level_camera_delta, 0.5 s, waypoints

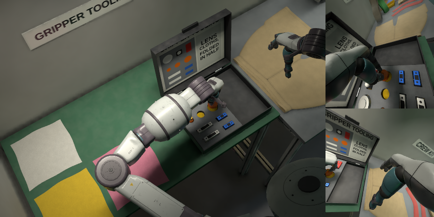R 416 1162 867, 0 100 0, -27 0 96, 119, tips 21 -14 152, 30 130 154, 6 130 155. L 165 1381 820, -1 100 -1, -45 -1 -89, 0, tips 21 -44 153, 25 -73 155, 9 -55 79. Base. Camera 1490, -4 87 49, 100 4 0

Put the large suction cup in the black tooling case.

R500500499 L504518505501500500500t502491498i501509497m500500500 B500500500
